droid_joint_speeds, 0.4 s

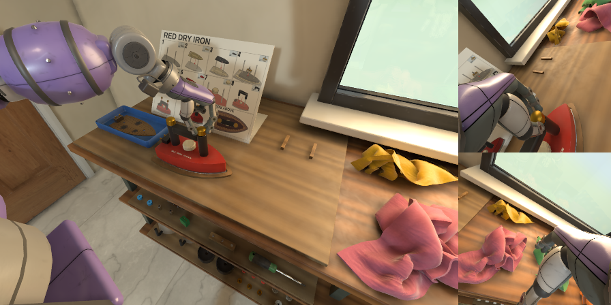R joints 99 60 -44 134 64 -100 60, 462 -202 218, 0 0 -100, 100 0 0, 96, tips 15 -12 123, 21 106 124, 4 106 125, -13 107 122. L joints 140 97 -104 117 90 -57 -2, 447 382 147, 0 1 -100, -93 38 0, 16, tips 15 -30 124, 25 -61 126, 6 -62 125, -10 -42 56. Torso joints 330. Base. Head 41 43. Camera 175 54 456, 55 48 -68, 65 -76 0

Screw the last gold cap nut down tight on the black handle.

[-0.03, 0.00, 0.00, 0.00, -0.02, 0.01, 0.00, 0.00, 0.000, 0.000, 0.000, 0.000, 0.000, 0.000, 0.000, 0.000, 0.000, 0.000, 0.000, 0.000, 0.19, -0.53, -0.36, -0.92, 1.33, -0.72, -2.53, 0.99, 0.000, 0.000, 0.000, 0.000, 0.000, 0.000, 0.000, 0.000, 0.000, 0.000, 0.000, 0.000, 0.005, 0.000, 0.000, 0.000, 0.00, 0.00]
